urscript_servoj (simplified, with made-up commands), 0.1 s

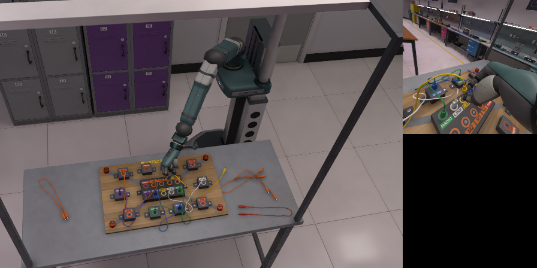R joints -50 58 76 -7 33, 525 604 136, -4 47 -88, 90 40 17, 1, tips 14 35 125, 16 57 125, 7 44 65. Torso joints 744. Base. Camera 830 1697 1846, -23 -60 -77, -96 25 10
servoj([-0.8746, 1.0128, 1.3329, -0.1285, 0.5774])
rq_move(253)
set_thumb([0.014, 0.035, 0.125])
set_index([0.016, 0.057, 0.125])
set_middle([0.007, 0.044, 0.065])
set_torso([0.744])
set_base([0.000, 0.000, 0.0000])

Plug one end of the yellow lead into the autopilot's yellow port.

servoj([-0.8597, 1.0626, 1.2573, -0.0994, 0.7265])
rq_move(255)
set_thumb([0.015, 0.040, 0.123])
set_index([0.017, 0.052, 0.124])
set_base([0.000, 0.000, 0.0001])
